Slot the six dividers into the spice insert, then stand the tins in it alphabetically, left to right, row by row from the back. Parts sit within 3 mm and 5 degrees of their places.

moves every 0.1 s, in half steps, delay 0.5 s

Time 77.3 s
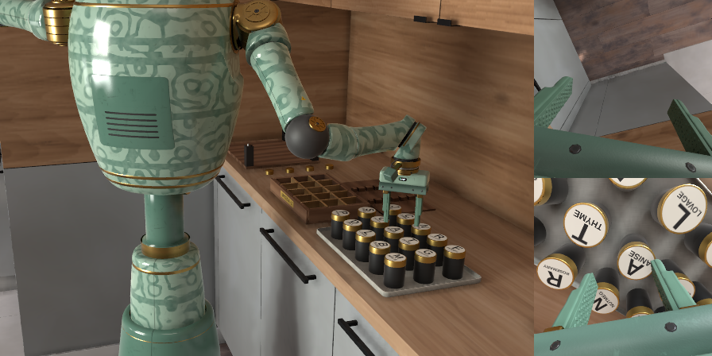C517 R582646625500600500407500537063e522582586 L368578769500600501402500521110e319527715

R500500500500500500500
R500500500
hold
R500502500
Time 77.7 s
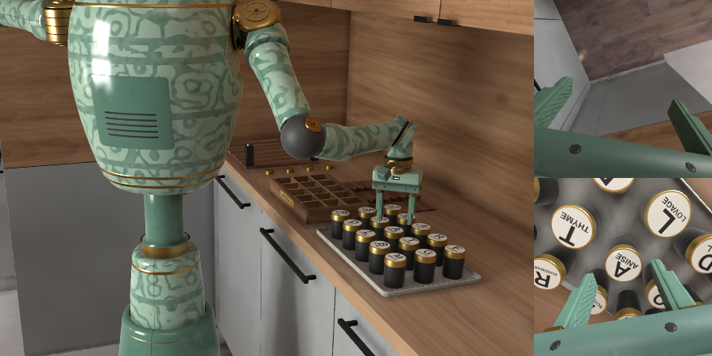C517 R578645626500600500406500535063e520582585 L368578769500600501402500521110e319527715

R500514500500502500500
R500526500e493518513
R500532500500502500500
R500534500
R500530500
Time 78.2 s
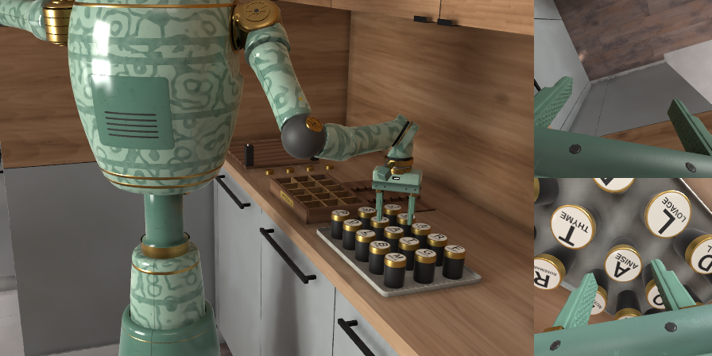C517 R578645626500600500406500534063e520582585 L368578769500600501402500521110e319527715

R500524498
R498514498
hold
hold
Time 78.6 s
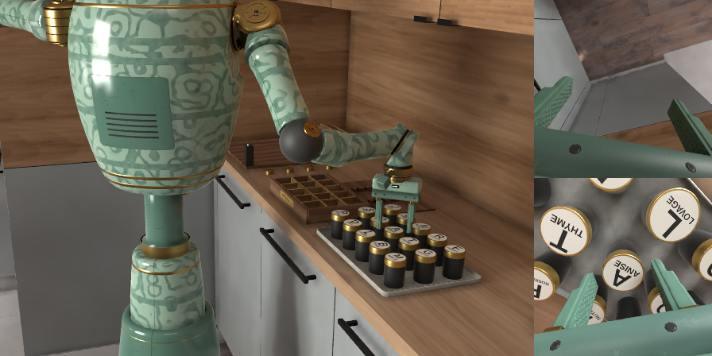C517 R578652626500600500407500536063e519585587 L368578769500600501402500521110e319527715

R500498500500500500480
hold
hold
R500500500500500500492
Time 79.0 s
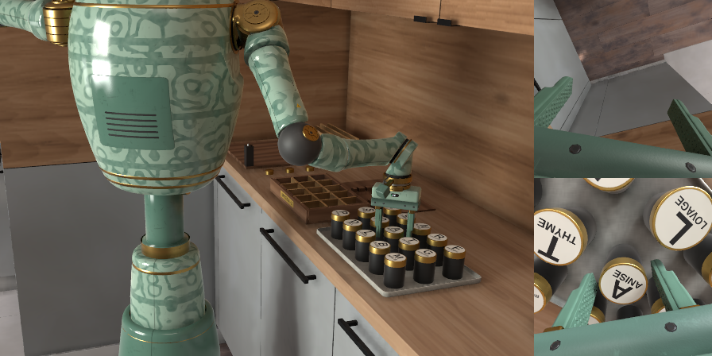C517 R578656626500600500407500536063e518587589 L368578769500600501402500521110e319527715

hold
hold
R500478500500500500504
R500452500
R500432500e510474479
